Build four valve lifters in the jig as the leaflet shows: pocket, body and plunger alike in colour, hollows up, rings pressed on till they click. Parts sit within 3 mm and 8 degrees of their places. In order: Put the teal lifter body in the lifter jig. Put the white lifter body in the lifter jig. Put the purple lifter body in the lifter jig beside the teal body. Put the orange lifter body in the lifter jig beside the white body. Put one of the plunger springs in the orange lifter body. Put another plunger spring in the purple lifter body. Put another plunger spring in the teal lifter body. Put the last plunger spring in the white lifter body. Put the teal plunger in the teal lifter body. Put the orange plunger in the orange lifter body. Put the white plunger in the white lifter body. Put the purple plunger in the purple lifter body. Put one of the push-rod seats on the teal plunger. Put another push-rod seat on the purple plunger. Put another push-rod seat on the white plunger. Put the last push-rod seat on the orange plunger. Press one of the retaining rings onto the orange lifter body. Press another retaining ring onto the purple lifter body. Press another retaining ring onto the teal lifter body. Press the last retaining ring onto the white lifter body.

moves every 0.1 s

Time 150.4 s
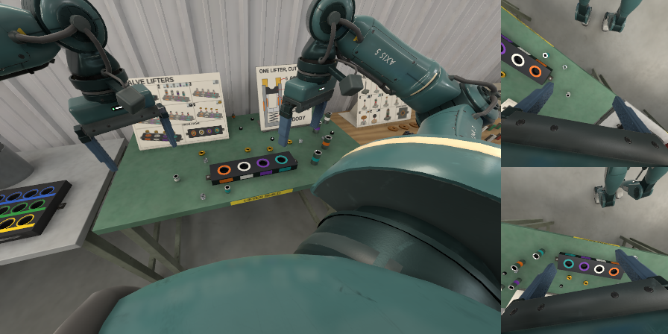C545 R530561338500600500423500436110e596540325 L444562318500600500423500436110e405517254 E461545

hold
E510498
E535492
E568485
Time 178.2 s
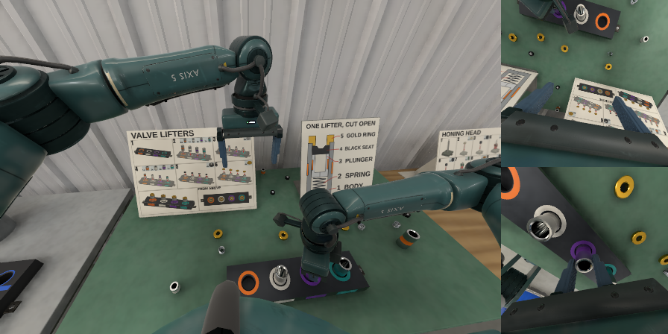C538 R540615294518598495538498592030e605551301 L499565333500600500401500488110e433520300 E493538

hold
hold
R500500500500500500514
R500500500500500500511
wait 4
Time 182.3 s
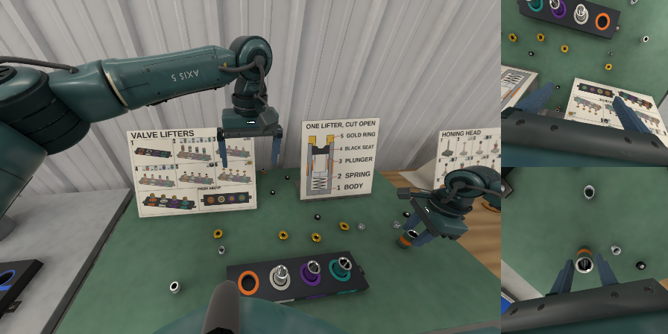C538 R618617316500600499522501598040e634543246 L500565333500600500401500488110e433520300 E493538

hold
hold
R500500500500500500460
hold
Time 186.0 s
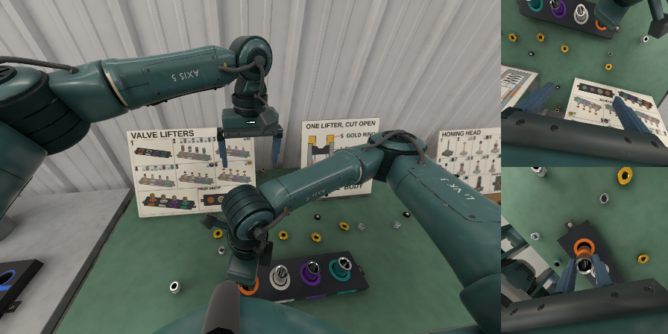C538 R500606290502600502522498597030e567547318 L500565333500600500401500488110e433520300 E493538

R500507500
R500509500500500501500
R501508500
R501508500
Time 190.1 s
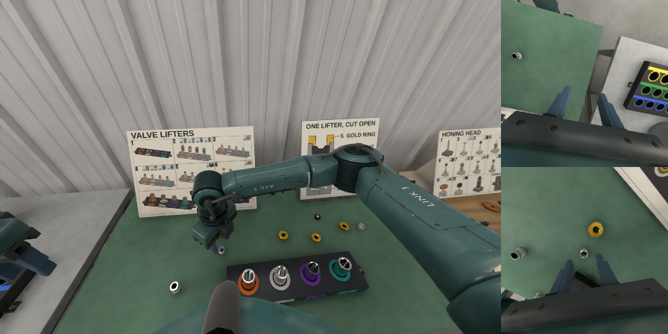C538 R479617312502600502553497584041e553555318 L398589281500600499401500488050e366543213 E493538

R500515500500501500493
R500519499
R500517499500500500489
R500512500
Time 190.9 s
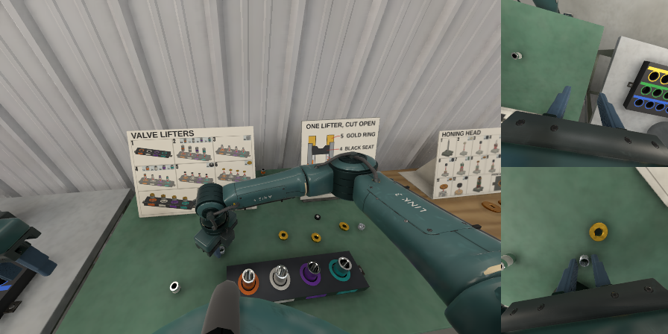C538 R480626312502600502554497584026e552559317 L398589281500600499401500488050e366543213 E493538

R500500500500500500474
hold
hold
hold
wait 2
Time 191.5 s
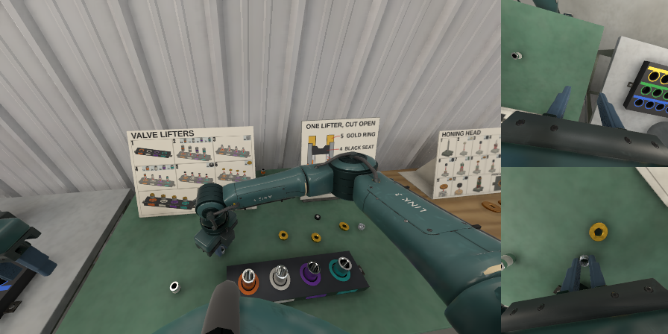C538 R480626312502600502554497584017e552559317 L398589281500600499401500488050e366543213 E493538

R503490498
R507480494
R517476487
R526477479
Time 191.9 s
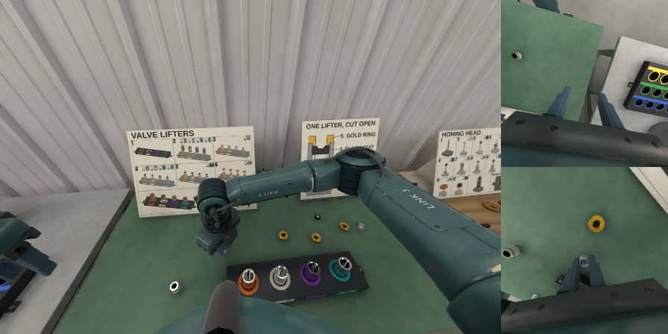C538 R483620309502600502554497584017e556556318 L398589281500600499401500488050e366543213 E493538

R530474475500500500500 L500500500
R530472473
R527473472
R523476472
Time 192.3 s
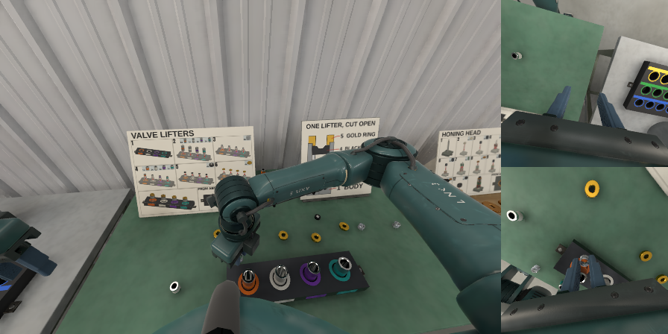C538 R495608298501600503554497584017e566550318 L398589281500600499401500488050e366543213 E493538

R520484473
R516492476
R509497486e503494500
R503499495e500497500
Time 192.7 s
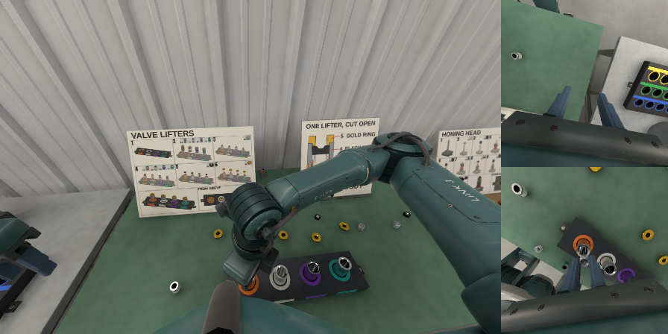C538 R501604289501600502554497584017e570548318 L398589281500600499401500488050e366543213 E493538

Re499499500
hold
R500500500
hold
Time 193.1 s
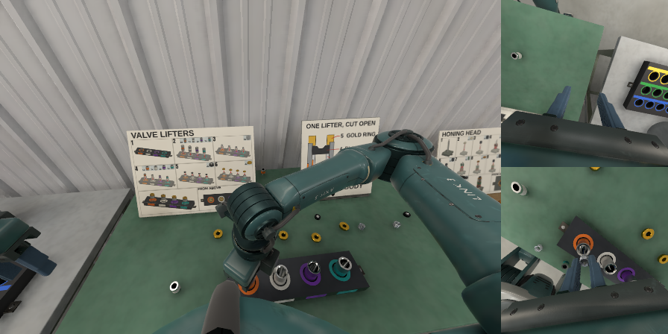C538 R502604288502600502554497584017e570547318 L398589281500600499401500488050e366543213 E493538

R498504502
R495508503
R495509503
R496509503
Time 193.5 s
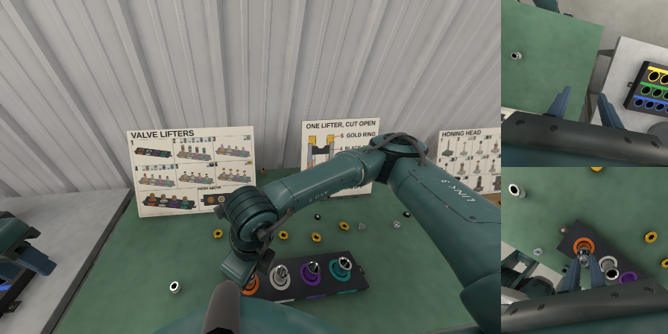C538 R500606289502600502554497584017e569549318 L398589281500600499401500488050e366543213 E493538

R498509501
R500508500
R500508500
R500508500
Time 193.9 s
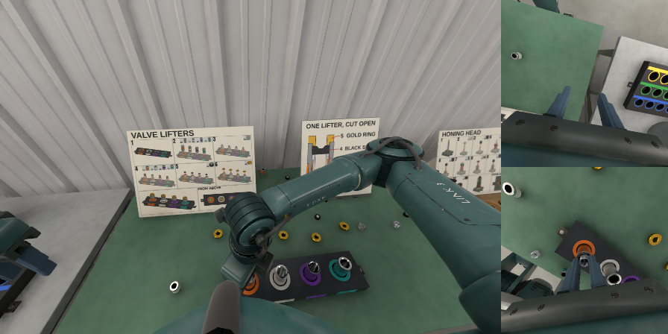C538 R500610290502600502554497584017e568551317 L398589281500600499401500488050e366543213 E493538

R500505500
hold
hold
R500500500500500500514
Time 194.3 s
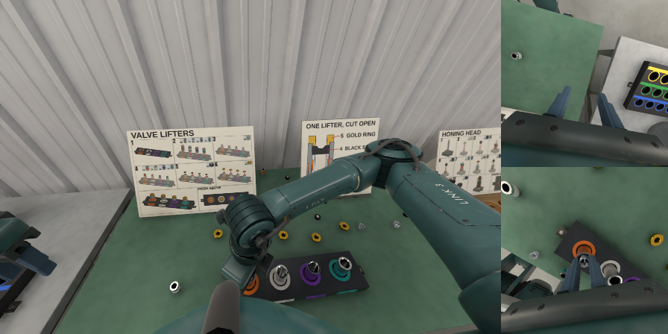C538 R500611290502600502554497584017e568552317 L398589281500600499401500488050e366543213 E493538

R500500500500500499511
hold
R500500500500500500500
R499499499
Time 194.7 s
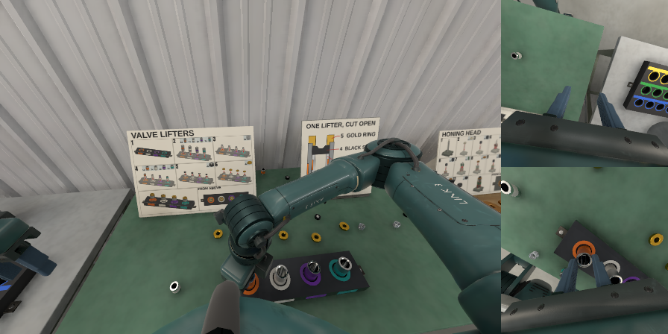C538 R500611290502600502554497584028e568551317 L398589281500600499401500488050e366543213 E493538

R494493494499502500500
R488488487499504498512
R479495476498508496500
R472506466496512495500
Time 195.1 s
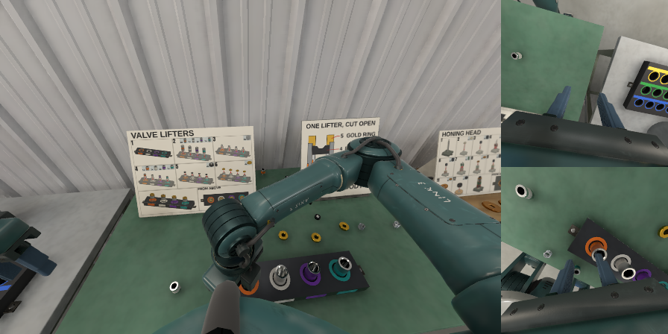C538 R495608284505600501559497580040e559551318 L398589281500600499401500488050e366543213 E493538

R470516460495516495500
R472520460494517495500
R476518464495515495500
R481512471496511496500
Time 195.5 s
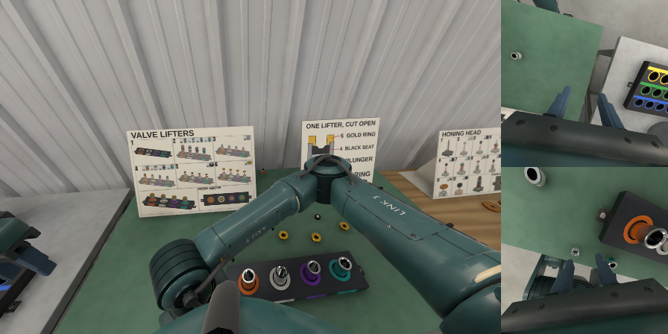C538 R483616268511599492576497565040e539559315 L398589281500600499401500488050e366543213 E493538

R489506483498506498500
R496502494499502500500
hold
hold
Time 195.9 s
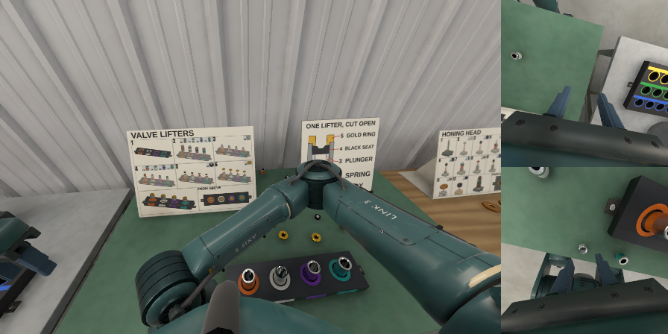C538 R480618264512599490579496561040e534561313 L398589281500600499401500488050e366543213 E493538

R500507500
R500515500499500500494
R500519500
R500517500500500500492
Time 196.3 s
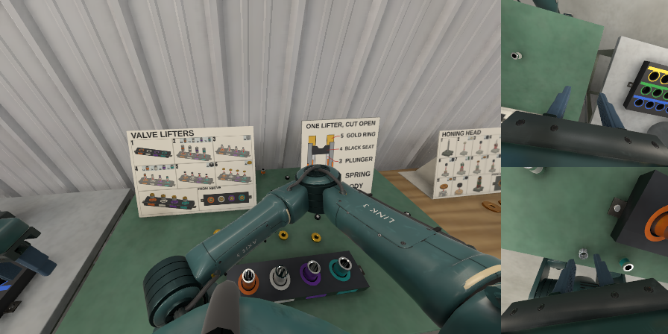C538 R480624264513599489579497561029e535564313 L398589281500600499401500488050e366543213 E493538

R500512500
R500507499
R500504500
hold
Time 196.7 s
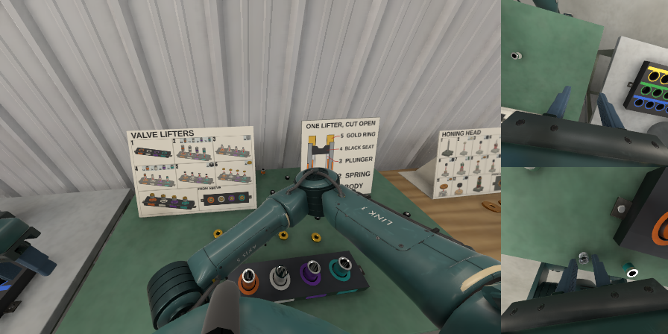C538 R480627264513599489579497561027e535566312 L398589281500600499401500488050e366543213 E493538

hold
R500500500500500501473
hold
R500500500500500500500
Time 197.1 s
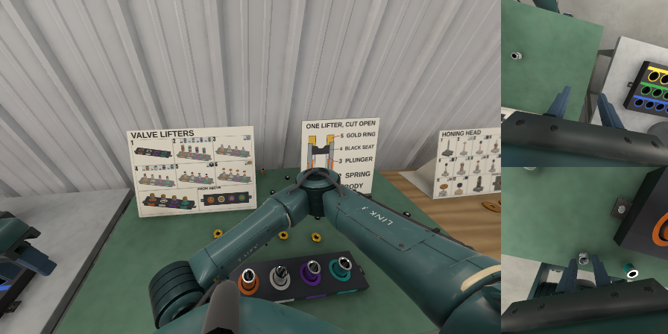C538 R480627264512599489579497561027e535566312 L398589281500600499401500488050e366543213 E493538

hold
hold
hold
hold
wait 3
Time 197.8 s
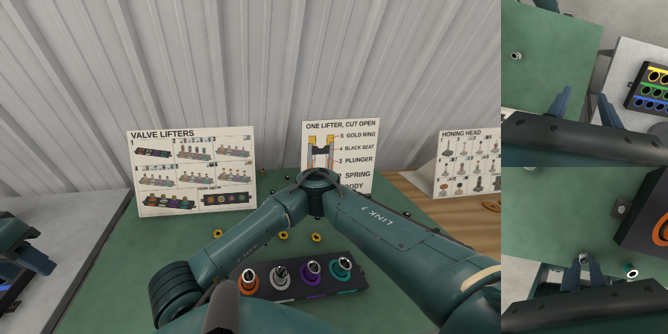C538 R480627264512599489579497561016e535566312 L398589281500600499401500488050e366543213 E493538

R505490502
R512481505
R527480511
R540484517
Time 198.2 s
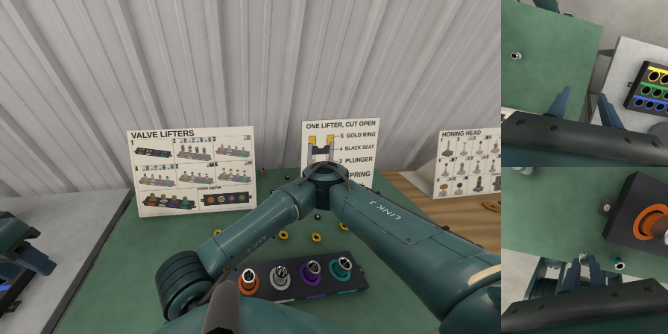C538 R486621266512599489579497561016e541562315 L398589281500600499401500488050e366543213 E493538

R547485521
R549485522
R550485521499500499500
R550484521
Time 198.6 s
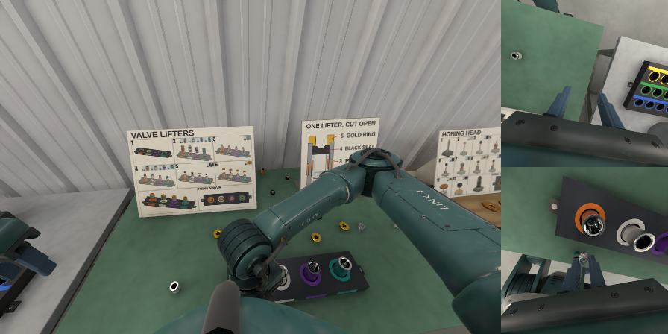C538 R506614275512599488579498561016e566556317 L398589281500600499401500488050e366543213 E493538

R550485522
R549486523
R549486525
R547487526e559482468
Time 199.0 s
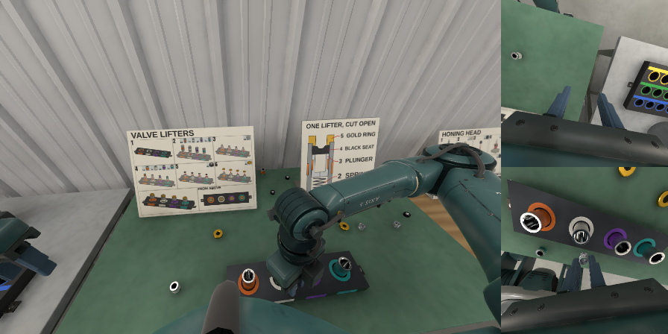C538 R525608283512598487580499561016e594549309 L398589281500600499401500488050e366543213 E493538

R540489523501500499500
R531491518
R517495510
hold
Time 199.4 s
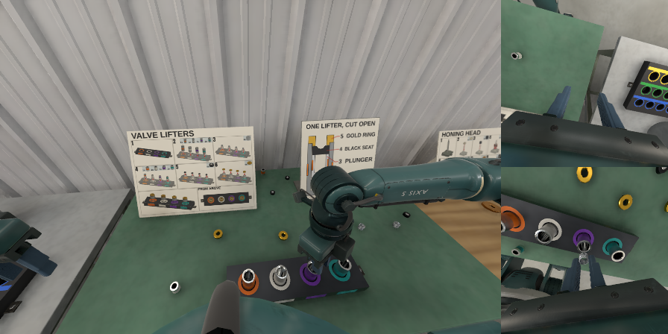C538 R541604292512598487580498561016e609545298 L398589281500600499401500488050e366543213 E493538

hold
hold
R499504502
R498508504
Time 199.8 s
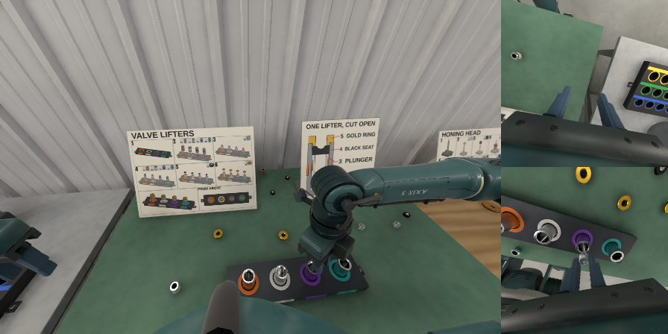C538 R541604292512598487580498561016e609545298 L398589281500600499401500488050e366543213 E493538

R498510504
R499510502
R500509500
R500508500
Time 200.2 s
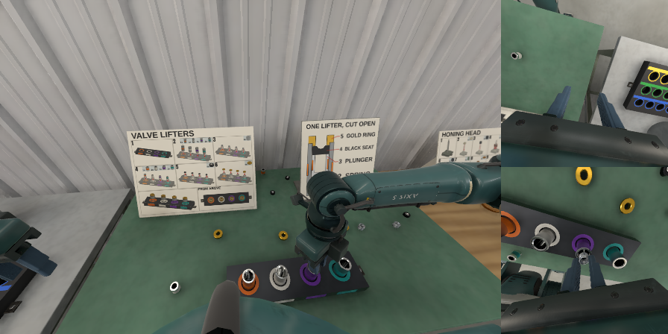C538 R540608293512598487580498561016e608547299 L398589281500600499401500488050e366543213 E493538

R499507501
R499506500
R500504500
hold
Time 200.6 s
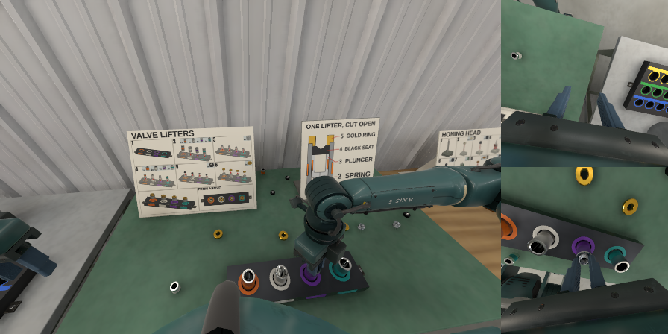C538 R540611293512598487580498561016e608549299 L398589281500600499401500488050e366543213 E493538

hold
hold
R500500500500500500514
R500500500500500500511
hold
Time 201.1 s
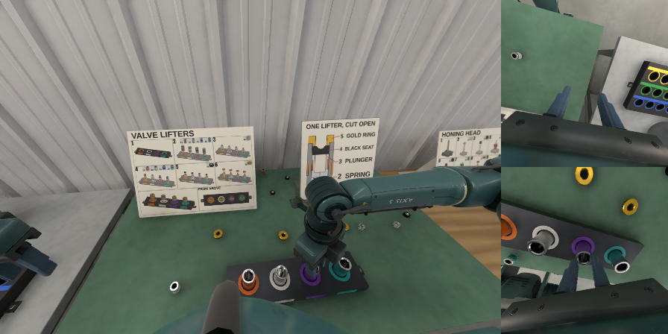C538 R540611294512598487580498561028e608549299 L398589281500600499401500488050e366543213 E493538

hold
R504497502
R512492506
R525490512500500500512
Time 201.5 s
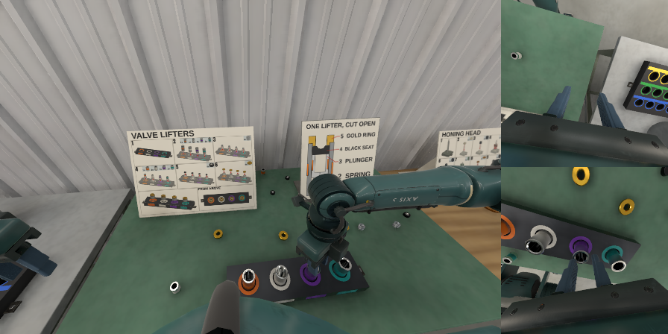C538 R542609295512598487580498561027e610548297 L398590281500600499401500488050e366543213 E493538

R537494519
R546499523
R550502524
R550503523
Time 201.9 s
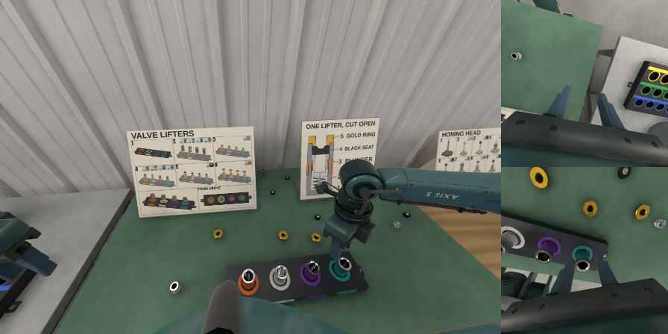C538 R560608303512598486580499560039e623546282 L398589281500600499401500488050e366543213 E493538

R550504523
R551505524
R551507523
R550508522
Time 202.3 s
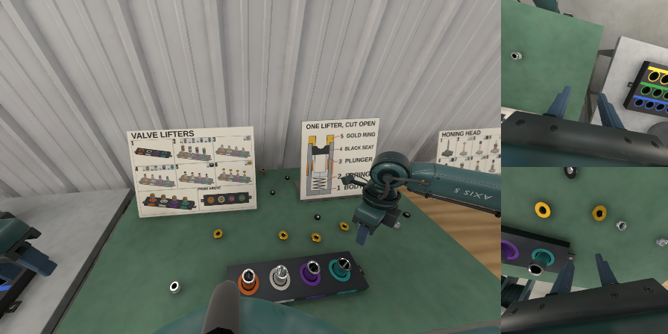C538 R582610313511598486580500560039e629545269 L398589281500600499401500488050e366543213 E493538

R550508522
R550508522
R550509522
R550508522
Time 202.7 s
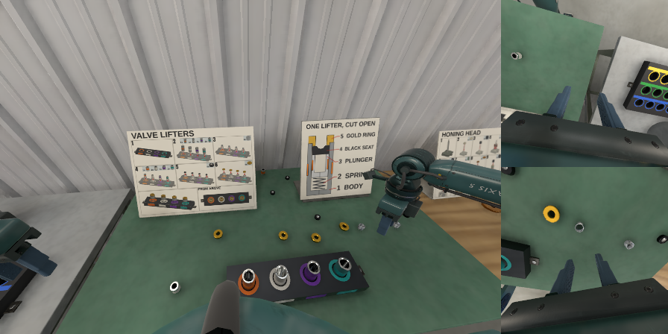C538 R603614322511598486580500560039e630545264 L398589281500600499401500488050e366543213 E493538

R550508523
R546507521
R538505517e498499508
R525503512e499497508
